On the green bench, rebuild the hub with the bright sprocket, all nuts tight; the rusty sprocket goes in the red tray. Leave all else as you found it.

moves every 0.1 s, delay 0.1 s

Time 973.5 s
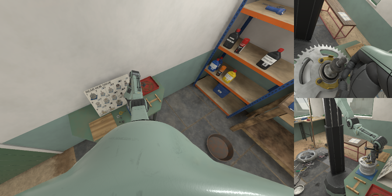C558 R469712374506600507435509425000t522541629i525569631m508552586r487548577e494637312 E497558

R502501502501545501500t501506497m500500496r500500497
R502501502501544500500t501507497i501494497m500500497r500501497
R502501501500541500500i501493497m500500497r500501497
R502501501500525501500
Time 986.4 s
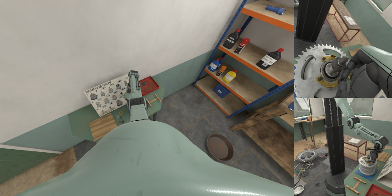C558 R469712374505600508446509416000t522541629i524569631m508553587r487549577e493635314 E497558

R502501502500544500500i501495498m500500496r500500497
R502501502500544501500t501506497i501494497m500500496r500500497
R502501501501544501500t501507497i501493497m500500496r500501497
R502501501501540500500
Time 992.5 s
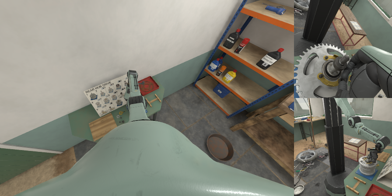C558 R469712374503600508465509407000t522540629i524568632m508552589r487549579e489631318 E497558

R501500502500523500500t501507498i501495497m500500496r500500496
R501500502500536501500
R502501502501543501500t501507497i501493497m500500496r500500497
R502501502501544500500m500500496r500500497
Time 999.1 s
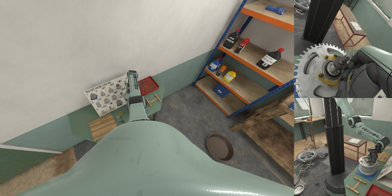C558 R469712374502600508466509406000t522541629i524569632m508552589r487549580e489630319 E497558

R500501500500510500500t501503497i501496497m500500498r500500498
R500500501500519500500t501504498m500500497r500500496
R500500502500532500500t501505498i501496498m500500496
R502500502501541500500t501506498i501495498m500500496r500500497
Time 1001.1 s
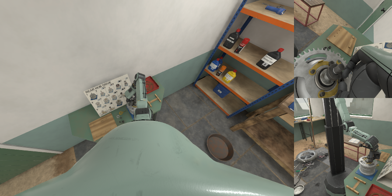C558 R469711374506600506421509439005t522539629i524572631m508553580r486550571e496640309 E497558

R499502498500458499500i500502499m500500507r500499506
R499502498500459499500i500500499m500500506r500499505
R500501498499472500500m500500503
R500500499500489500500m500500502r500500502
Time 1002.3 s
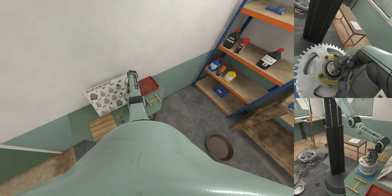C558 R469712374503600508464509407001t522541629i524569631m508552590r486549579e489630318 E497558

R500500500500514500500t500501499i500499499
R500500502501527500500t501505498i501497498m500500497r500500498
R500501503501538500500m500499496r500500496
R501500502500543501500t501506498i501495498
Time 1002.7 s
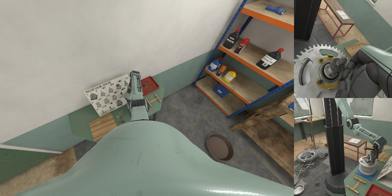C558 R469712375507600507432510427000t522541629i525569631m508552587r486549577e494637313 E497558

R502501502500544501500i501494497m500500496r500500497
R502501502500545500500t500507497m500500496r500500497
R502501501500544500500i501493497m500500496r500501497
R502501501501531501500t500508496i501492496m500500496r500501497
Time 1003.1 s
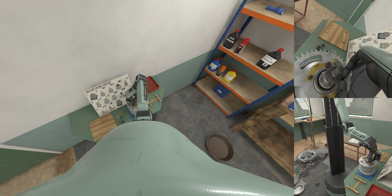C558 R470712375509600501401509486000t522542629i525569631m508552582r486549573e500648299 E497558

R501500500501513501500r500501497
Rt501509495i502491495m500501497r500501497
Rt501509496m500501497r500501497
Rt500506497i501494497r500501498
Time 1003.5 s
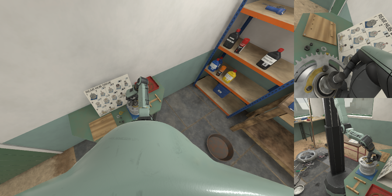C558 R470712375509600501400509497000t522542629i525569631m508553578r486550569e500650295 E497558

Rt500503499i500497499m500499500r500500501
R500498500500499500500t499500500i499500500m500499502r500499502
R499497499500486500500t500499500i500501500
R499497499500469500500
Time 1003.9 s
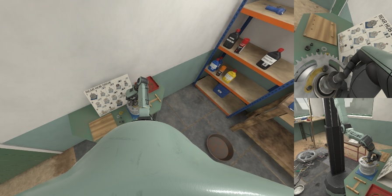C558 R470711375509600502401509488000t522541629i524569631m508552579r486550570e500649297 E497558

R499499499500459499500t501498500i500502500
R499500499500456499500t500497500i499504500m500500504r500499504
R498500498499456500500t500498500m500500507r500499506
R499501498499457500500m500500508r500499507
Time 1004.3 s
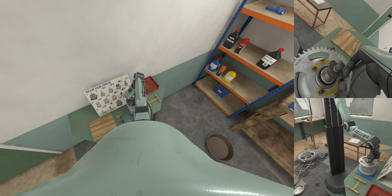C558 R469712374506600507428509431005t522539629i524573631m508552583r486549574e495638311 E497558

R500502498500458500500r500500505
R500501498500466499500
R500500499499483499500t500501500m500501502r500500502
hold
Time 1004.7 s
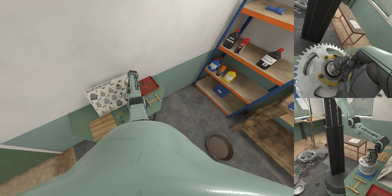C558 R469712374502600508467509406005t522539629i524574631m508552588r486549579e489630318 E497558

hold
hold
hold
Rt500501500i500498500
R500500500500501500500t500504500i501494500
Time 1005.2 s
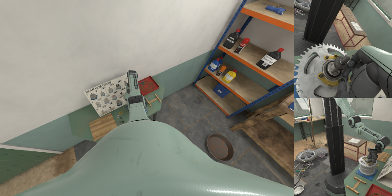C558 R469712374503600508467509406005t522539629i524574631m508553589r486548580e489630319 E497558

R500500500500502500500t500505500
R501500500500503500500i501494500
R500501500500507500500t500500499i500499499
R500501500500514500500t501503497i501496497m500500499r500500499
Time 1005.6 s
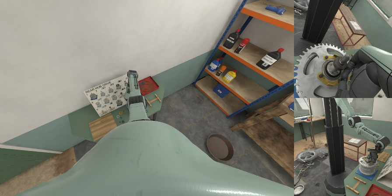C558 R469712374503600508463509407000t522542630i524569632m508553589r486548580e489630318 E497558

R500501501501527500500t501506496i501493495m500499496r500500496
R501501502501539500500t501506497i501494497
R501500502500544500500m500500496r500500496
R501500502500544501500t501507497i501493497m500500496r500500497
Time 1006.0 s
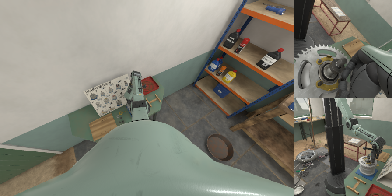C558 R469712375507600506426509434000t522541629i524569631m508552586r486548576e496639310 E497558

R502501502500544501500i501493496m500500496r500500497
R503501502500544500500t502509496i502491496m500500496r500501497
R502500501501531500500m500500496r500501497
R501500500501513500500
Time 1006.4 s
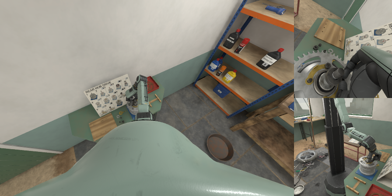C558 R470712375509600501401509492000t522542629i525569631m508552581r486549572e500650296 E497558

R501501500t501509495i501491495m500501497r500501497
hold
Rt501509496m500501498r500501498
R501499500t501504498i501496498m500499500r500500501
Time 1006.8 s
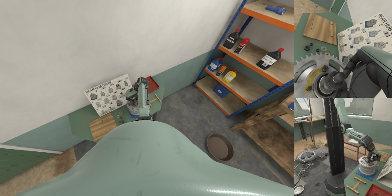C558 R470712375509600501400509497000t522541629i524569631m508553577r486550569e500650295 E497558

R501498500500499500500t501500500i501500500m500499501r500499502
R500497500500486500500t500499500i500501500
R499497499500468500500i500501500m500500501
R498498498500459500500t500498500i500501500
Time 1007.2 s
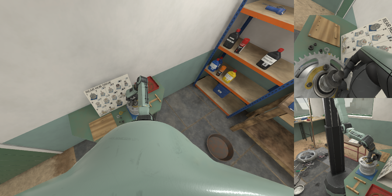C558 R470711375509600503404509474001t522541629i525570631m508552578r486550571e499646301 E497558

R498500499500457500500t500496500i500504500m500500504r500499503
R498501498499456500500t500498500m500500505r500499504
R499501498499457500500i499503499m500500507r500499505
R500501498500458500500t500501500m499500506r500500505
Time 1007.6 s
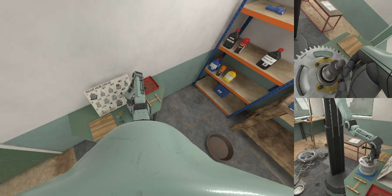C558 R469712374505600507440509421005t522538629i524573631m508552583r486548575e493635314 E497558

R500502498500466499500m499500505r500500504
R500501499500483499500r500500503
Rm500500502
hold
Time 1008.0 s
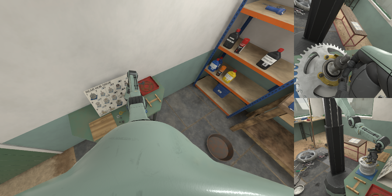C558 R469712374502600509467509406005t522539629i524574631m508552588r486548579e489630318 E497558

hold
hold
Rt500501500i500499500m500501501r500500501
R500500500500501500500t500505500i501495500
R500500500500502500500
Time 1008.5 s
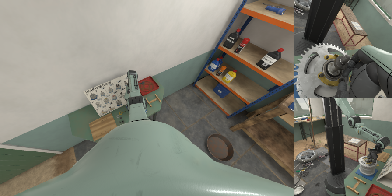C558 R469712374503600509467509406004t523540629i524574631m508552589r486548580e489630318 E497558

R500500500500503500500i501495500
R500500499500507500500t500498499i500495500
R500501500500514500500t500501498i500498499r500500499
R500501501500527500500t500504498i500497498m500500497r500500497
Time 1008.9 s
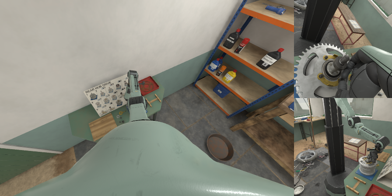C558 R469712374503600508459509409001t522541629i524568631m508553590r486548580e490632317 E497558

R500500502500539500500t501505498m500499496r500500496
R501500502500543501500t501507498i501495498m500500496r500500496
R501501502500544501500i501495497m500500496r500500496
R501501501500544500500t501507497i501494497m500500496r500500497
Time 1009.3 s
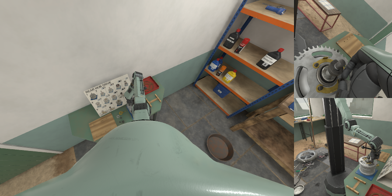C558 R469712375508600505416509447000t522542629i524569631m508553585r486548575e497642306 E497558

R502501501500544500500i501493497m500500496r500501497
R501501501501531501500
R500500500501513501500t501509496i502492496m500500497r500501497
R500501500i502491495m500500497r500501497
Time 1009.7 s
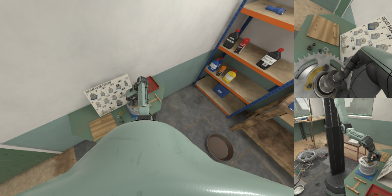C558 R470712375509600501400509497000t522542629i524569631m508553581r486549572e500650296 E497558

Rt501510495m500500497
Rt501509496m500501498r500501498
R500500499t500504498i500496498m500501500r500501500
R500498499500499499500t500499500i500501500m500500502r500499501
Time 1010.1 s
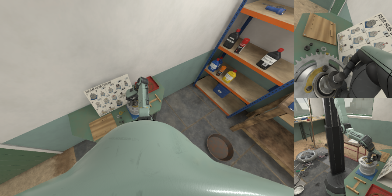C558 R470712375508600501400508497000t522542629i524569631m508553578r486551569e500650295 E497558

R499497499500486499500
R499497499500468500500r500499501
R499498499500459500500t500499500i500502500
R499500500500457500500t500497500i499504500m500499503r500500503
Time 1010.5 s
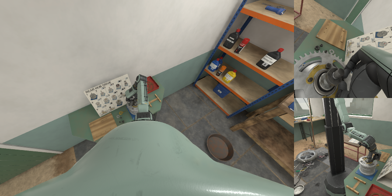C558 R470711375508600505409509459002t522541629i525570631m508553580r486549570e498644304 E497558

R499500499499456500500t500498500m500499506r500499506
R499501498499457500500m500500507r500499507
R499502497500458500500m500500506r500499506
R500501498500466499500m500500503
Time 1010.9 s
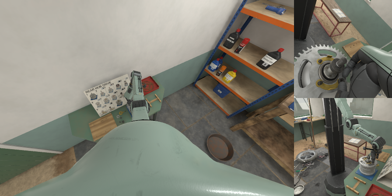C558 R469712374503600508453509412005t522539629i524574631m508552587r486548578e491633316 E497558

R500500499500483499500m500500502
R500500500i500500499
Rr500500501
R501499500500500500500
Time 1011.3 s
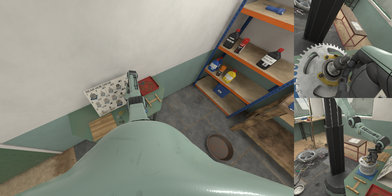C558 R469712374502600509467509406005t522539629i524574630m508552589r486548579e489630318 E497558

Rm500500501
hold
Rt500503499i500497500
R500500500500501500500t500505499i500495500
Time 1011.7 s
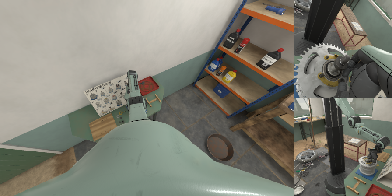C558 R469712374502600509467509406004t522539629i524573630m508552589r486548580e489630318 E497558

R500500500500502500500t500505500
R500500500500502500500t500499500i501495500
R500500500500504500500i500495500
R500500500500509500500t500501499i500499500
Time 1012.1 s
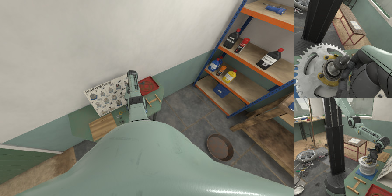C558 R469712374503600508463509407001t522540629i524568631m508552590r486548580e489631318 E497558

R500500501500519500500t501505498i501497498m500500498r500501498
R500501502500532500500t501509497i501494496m500499496r500500496
R501501503500541500500t501509496i501493496
R502501502500544500500t501510496i501491496m500500496r500500496
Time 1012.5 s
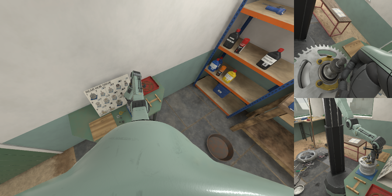C558 R469712375507600506427509432000t522541629i524569631m508551586r486548576e495638312 E497558

R502501502501544500500m500500496r500500497
R502501502501544500500i502491495m500500496r500500497
R502501502500540501500m500500496r500501497
R502501501500524501500
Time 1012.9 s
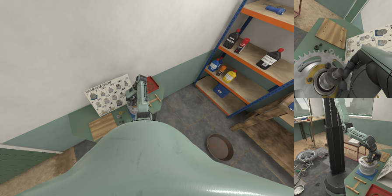C558 R470712375509600501401509490000t522542629i525569631m508551581r486549572e500649298 E497558

Rm500500496r500501497
R500501500501501500500
Rm500501498r500501497
hold
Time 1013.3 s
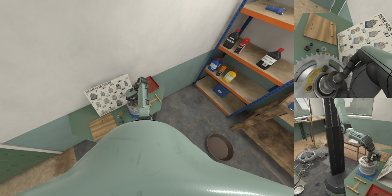C558 R470712375509600501400509497000t522542629i525569631m508552577r486550569e500650295 E497558

Rt501506497i501493497m500501499
R500500500t500502499i500498499m500499500r500500501
R500498500500495500500t500499500i500501500r500499502
R499498499500479500500
R499498499500464500500t500498500i500501500
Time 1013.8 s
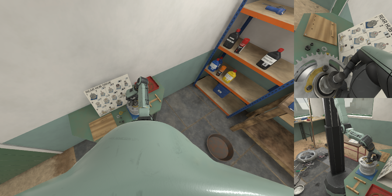C558 R470712375509600502401509490000t522542629i525569631m508551577r486550569e500648299 E497558

R499498499500458500500t500498500i500502500m500500501
R499499499499456499500t500497500i499504500m500500504r500500503
R498500498499456499500t500499500m500500507r500499505
R499501498500458500500m500500507r500499507
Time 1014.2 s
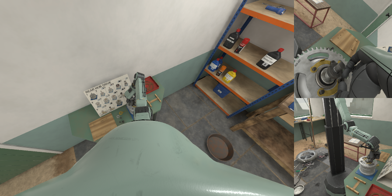C558 R469712375506600507427509432004t522539629i524573631m508551580r486549572e494637313 E497558

R500502497500459500500m500501507r500499506
R500501498499472499500m500501505
Ri500500499r500500502
R500500500500499500500m500501502
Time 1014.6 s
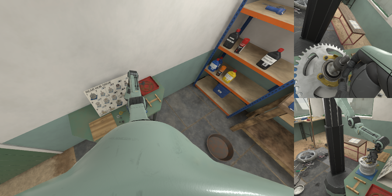C558 R469712374502600508467509406005t522539629i524574631m508552588r486548579e489630319 E497558

R501500500
Rt500501499i500499500r500500501
Rt500505499i500496500
R500501500500501499500i500495500
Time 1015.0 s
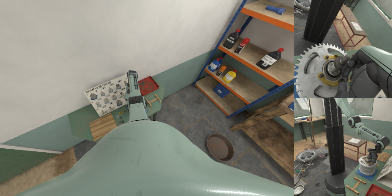C558 R469712374502600508467509406004t522540629i524573630m508553589r486548580e489630319 E497558

R500501500500502500500t500501500i500495500
R499500500500502500500t500498500i500495500
R500500500500506500500t500500499i500499499
R500500501500512500500t501504498i501497498m500500498r500500498
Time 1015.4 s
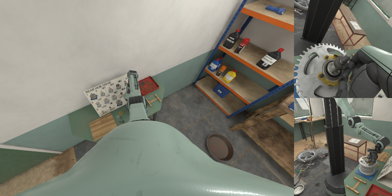C558 R469712374503600508464509407001t522540629i524568631m508553589r486548580e489630318 E497558

R500500502500525500500t501508497i501494496m500499496r500500496
R500500502500537500500t501509496i501493496
R501500502501543500500t501509496i502492496m500500496r500500496
R501501502501544500500i502491496m500500496r500500497
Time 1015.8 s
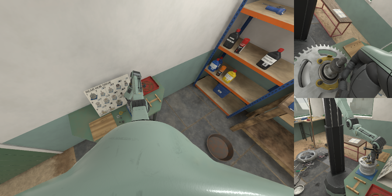C558 R469712375507600506428509431000t522541628i524569630m508552586r486548576e495639310 E497558

R501501502500544501500m500500496r500500497
R502501501500544501500m500500496r500501497
R502501501500534500500
R502500500501516500500m500500496r500501497
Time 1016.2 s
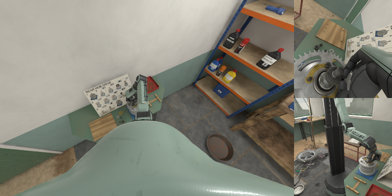C558 R470712375509600501401509489000t522541629i525569631m508552580r486549572e500649297 E497558

R501501500501504500500
Rm500501497r500501497
hold
R501500499t500505498i500496498r500500499
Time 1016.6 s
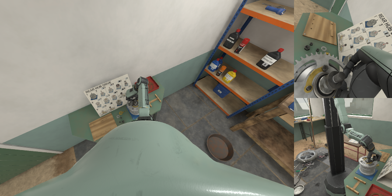C558 R470712376509600501400509497000t523542629i525569631m508553577r486550569e500650295 E497558

R500499499t500499500i500499500m500499501r500499502
R500498499500490500500i500501500
R500497499500472500500r500500501
R499497499500460500500t500498500i500502500
